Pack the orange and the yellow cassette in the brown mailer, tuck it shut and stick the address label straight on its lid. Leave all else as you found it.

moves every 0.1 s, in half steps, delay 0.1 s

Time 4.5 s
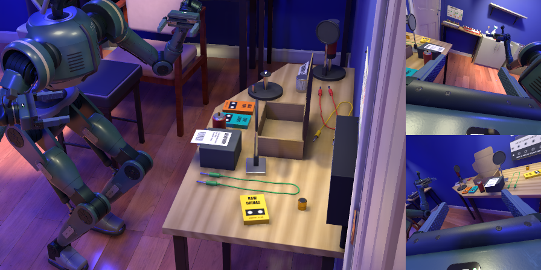C532 R392703618594507534532516407110e312757638 L468699735472507404404494528110e449760803

hold
B503501501
B513503504
B526507508
B538511512
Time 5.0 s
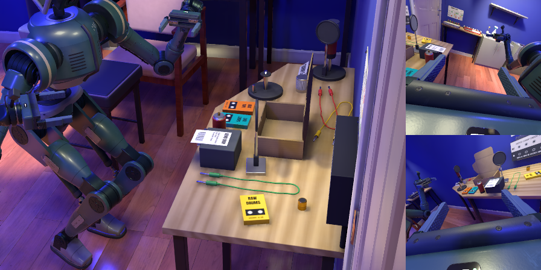C532 R398703617594507535533516407110e318757637 L473699735473507404404494527110e453760802

B548514516
B556516519
B561518520
B563519520
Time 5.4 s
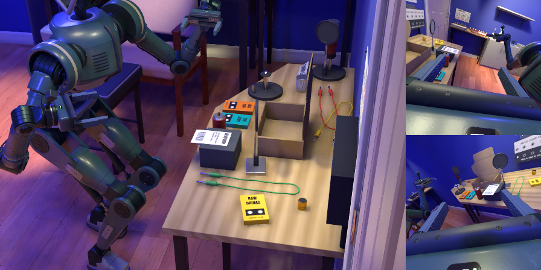C532 R427703615592507540538516409110e346757630 L496699736478507403403494521110e472760802

B562518520
B558517519
B552515517
B543512514
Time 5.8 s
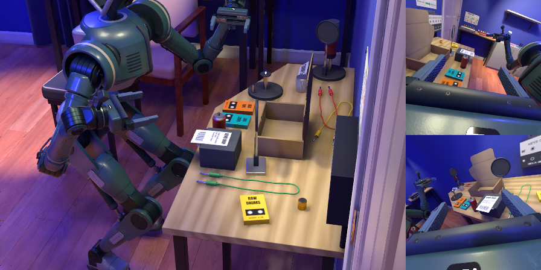C532 R459703614589507545543516411110e378757624 L522699739483507402402494516110e494760804

B533509511
B520506507
hold
hold
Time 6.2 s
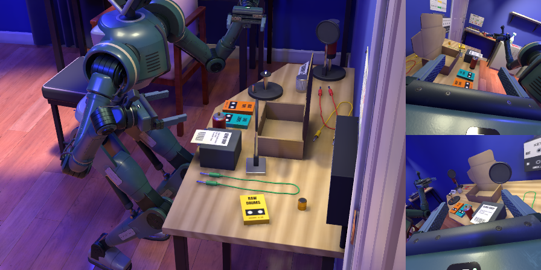C532 R472703614588507547545516412110e390757623 L532699741486507401401494514110e503760804

hold
hold
hold
hold
R518514490503510506500 L506510483505492505500
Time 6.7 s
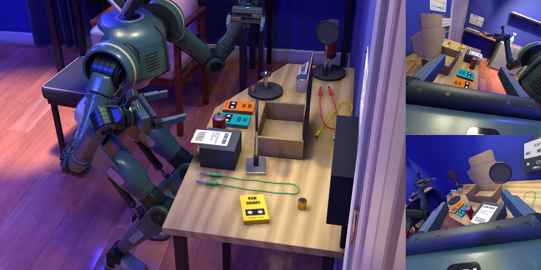C532 R471703614588507546545516412110e390757623 L531699740486507401401494514110e502760804

R539528479506520515500 L511522461513484508495
R563544466509530521500 L518536442522474513500
R576554460511538526500 L522544432528468518492
R581560457512542530500 L522552430529464520500e512488502
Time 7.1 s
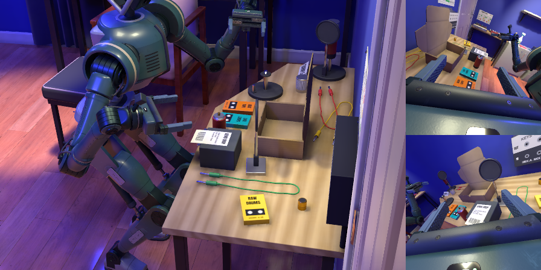C532 R481710609593516532528525407110e387755621 L534704732498518402401486499102e503759806

R583562453512544532500 L521554434531462521497e519486493
R583562453512546532500 L519556440532460519500e526482487
R581562453514546532500 L514556445532460519497e531478480
R578558450514544530500e533420438 L506556454531460521500e535478469
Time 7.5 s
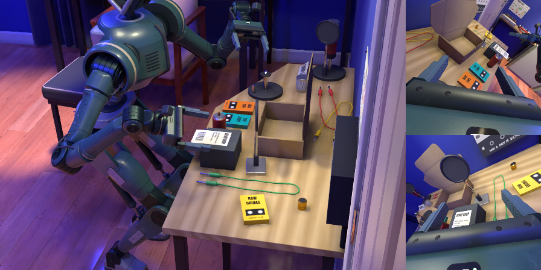C532 R498723600593536505491535407110e387742612 L537716718520540411408476469096e508755803

R572552445512544530494e547408436 L503552462531462521497
R554540445511538526500e546414448 L500544472526468518500
R536526446509532521500e546428462 L495534479522472513500
R526520445509532521495e556474478 L492532483520474513497
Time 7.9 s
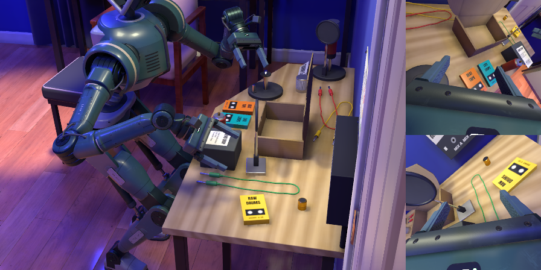C532 R512733589582554484459538417104e396726601 L538726711534560428423474442093e514751795

R525522439509536523500e582522493 L488534482524472515500e529472464
R529526437511538526495e603538500 L482538483528468518496e537454465
R528526441512542530500 L474538484530464518500e542444459
R524522445514544532495 L465538487531462521497e539442449
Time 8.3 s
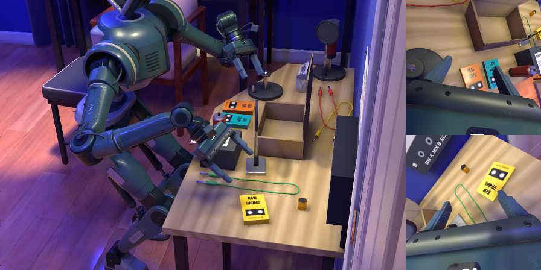C532 R517738576565569469433534434094e416730600 L534733707540576448440479423086e521743787

R519518450514544532500 L457532488531462521500e538430443
R514516456514544532495 L451528489531464521500e541402451
R511514465512544532500 L453528491529464520500e536396459
R510508473512544532496e594456519 L456532494528466518500e524410457
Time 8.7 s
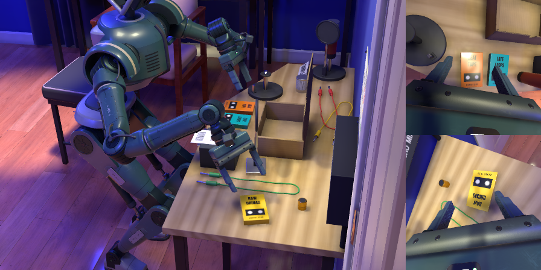C532 R521741566536585461410520462084e438728603 L525740704538590478466492406083e529725776

R511508479512542530500e584442518 L473540494518476513500e510446473
R510510483512540528500e580436523 L495546493509488507497e505474497
R512524490507528519500e559454522 L506536497e505490509
R513540492503514508500e532484515 L504516499
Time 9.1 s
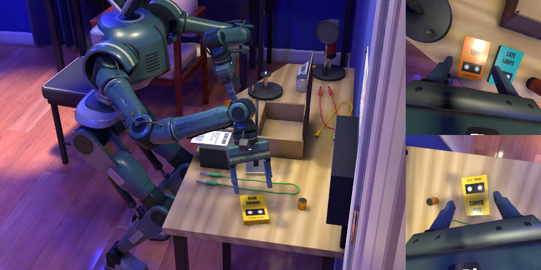C532 R524743562505592462400502491080e455716607 L521748703534594494480501402080e531717773

R509536493 L500502498
R505518497500500500500
L500500500
hold
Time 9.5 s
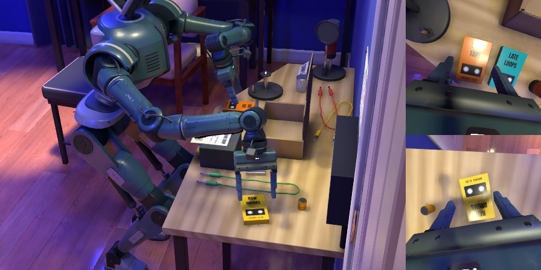C532 R525749561502593463400500495080e456716608 L522749703534594494480500402080e531717774

hold
L501516496e501496504
L503538492500502500500e501494506
L505550493e503492510
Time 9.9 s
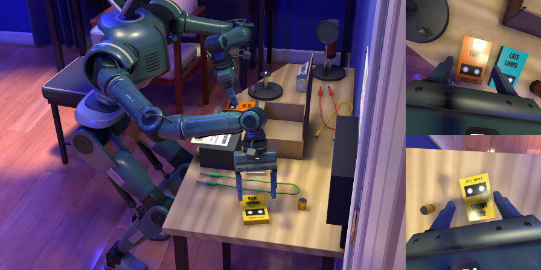C532 R525749561502593463400500494080e456716608 L522753702534594493479501402080e531717774

L505552497e503492510
L502538498e503492508
hold
hold
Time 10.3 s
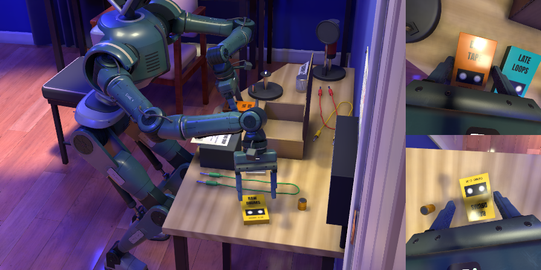C532 R525749561502593463400500494080e456716608 L523760701534594493479500402080e531715775

L500500500500500500460
L500500500500500500460
L500500500500500500460
L500500500500500500490
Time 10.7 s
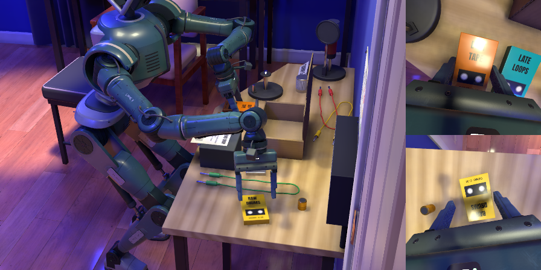C532 R525749561502593463400500494080e456716608 L523760701534594493479500402068e531715775

L500500500500500500490
L500500500500500500490
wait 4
L498474500e503478496
L496446499e506450499
L497418495e507418495
L501406490e501408492
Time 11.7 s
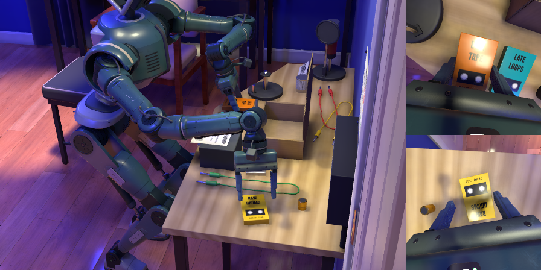C532 R525749561502593463400500494080e456716608 L522753701534594493479500402068e532706775

L519414464e496426473
L537434437500502500500e492458454
L552462416
L561480410498502500500
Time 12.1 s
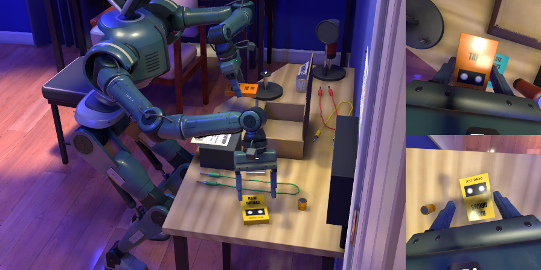C532 R525749561502593463400500494080e456716608 L527737692533594493478501402068e530695766

L564488406498502500500
L561490412
L551494424498502498500
L538496443498502498500
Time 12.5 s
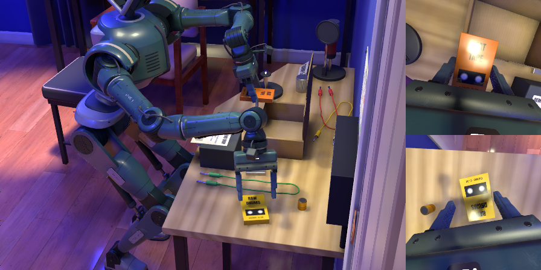C532 R525749561502593463400500494080e456716608 L539734673533594493477501403068e525693750

L520498471
hold
L502500500
hold
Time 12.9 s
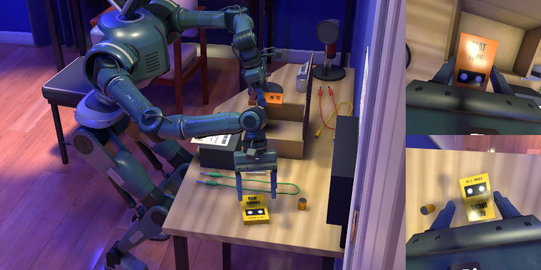C532 R525749561502593463400500494080e456716608 L543734668533594492476500403068e524693747

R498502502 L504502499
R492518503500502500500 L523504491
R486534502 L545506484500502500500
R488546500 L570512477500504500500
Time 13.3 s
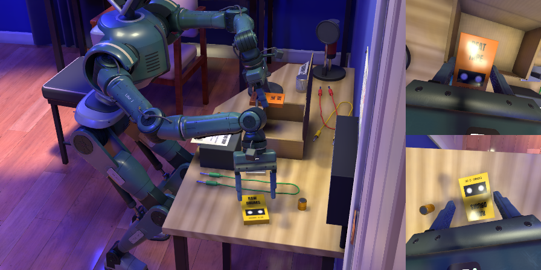C532 R524751561502593462400500495080e454719607 L546734667533594492476500403068e523694745

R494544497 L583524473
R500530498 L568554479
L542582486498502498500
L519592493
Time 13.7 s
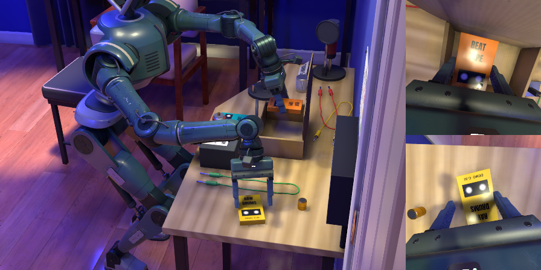C532 R523756561502592462400500495080e453720607 L560742663533594492475500403068e520699739

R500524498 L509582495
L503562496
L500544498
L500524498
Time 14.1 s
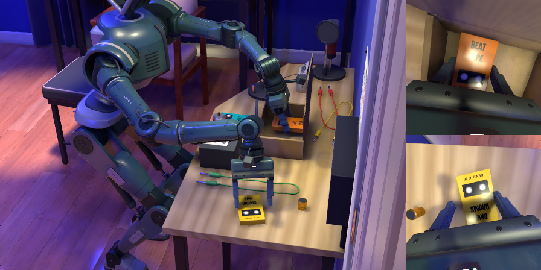C532 R523756561501592462400499495080e454720608 L562757662533594491474500404068e520706739

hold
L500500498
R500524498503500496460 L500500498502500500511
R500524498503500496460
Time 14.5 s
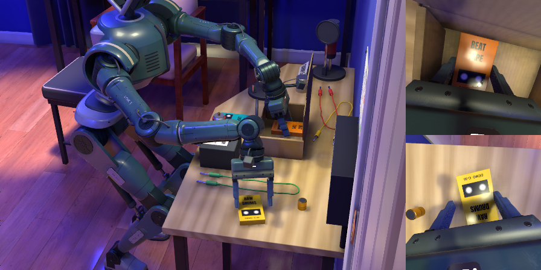C532 R523756561500592462400498495079e453720607 L561759662533594491474500404068e520707739

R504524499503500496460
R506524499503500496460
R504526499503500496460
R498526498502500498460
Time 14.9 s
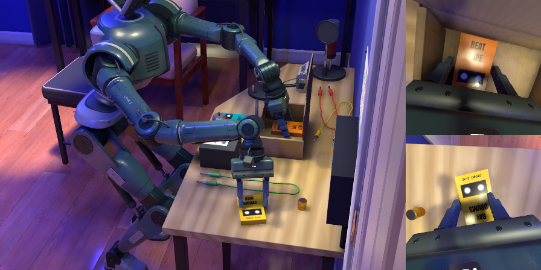C532 R523755561501592462400499496046e454720608 L562759662533594491474500404079e520706738

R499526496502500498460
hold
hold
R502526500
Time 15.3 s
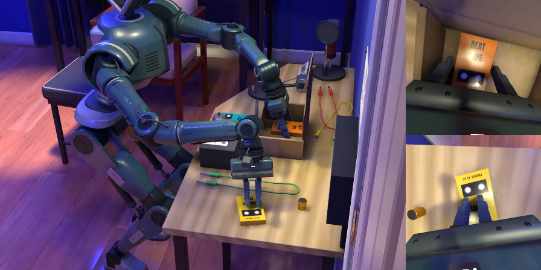C532 R523755561502592462400500496008e453720607 L561759662534594491474500404079e520706738

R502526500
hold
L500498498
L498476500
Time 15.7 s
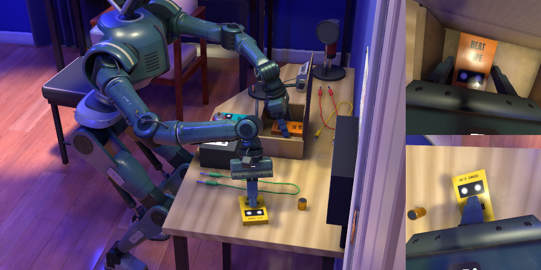C532 R523755561502592462400501496000e453721607 L561759662534594491474500404079e520706738

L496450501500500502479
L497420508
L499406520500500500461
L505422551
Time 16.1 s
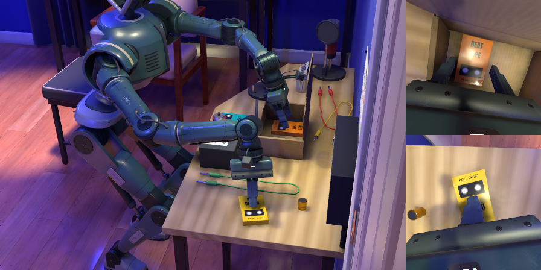C532 R523755561502592462400501496000e453721607 L560746664533594491474500404063e522698742

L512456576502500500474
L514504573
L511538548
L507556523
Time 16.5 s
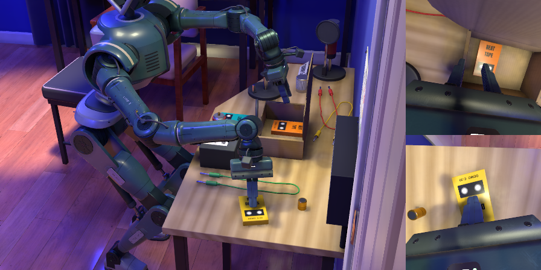C532 R523755561502592462400501496000e453721607 L562740677534594491474500404032e528697756

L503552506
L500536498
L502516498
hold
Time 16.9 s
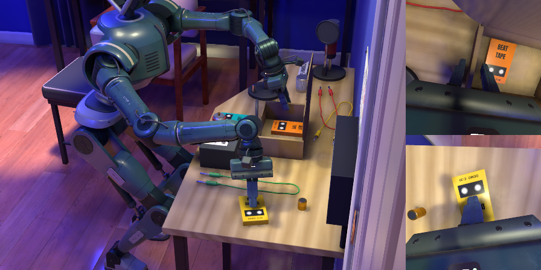C532 R523755561502592462400501496000e453721607 L562748679533594491474500404032e529701758

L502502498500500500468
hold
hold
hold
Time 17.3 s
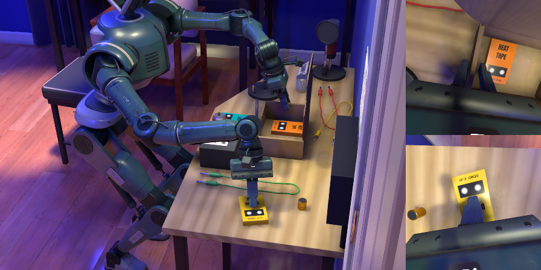C532 R523755561502592462400501496000e453721607 L563748680534594491474500404015e529701758

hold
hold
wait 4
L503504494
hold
